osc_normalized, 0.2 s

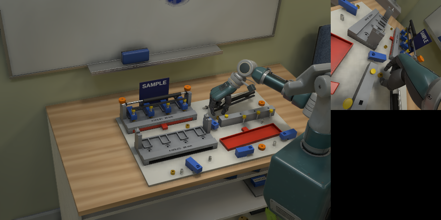R 605 -302 41, 0 0 -100, 50 87 0, 13, tips 15 28 124, 15 67 126, 7 43 75, -10 41 66, -21 39 59. Camera -320 953 1197, 56 -57 -60, -69 -72 4

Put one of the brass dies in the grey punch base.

[-0.013, 0.006, -0.056, 0.000, 0.000, 0.000, 0.72, 0.000, 0.000, 0.000, 0.000, 0.000, 0.000, 0.000, 0.000, 0.000, 0.000, 0.000, 0.000, 0.000, 0.000, 0.000]
